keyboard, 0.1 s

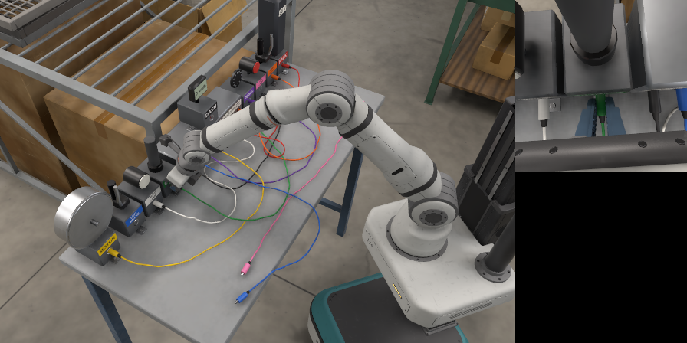R -234 1077 912, -37 90 21, 50 0 87, 12. Base. Camera 1956, 0 75 67, 100 0 0

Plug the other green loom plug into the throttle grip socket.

> s1 z10
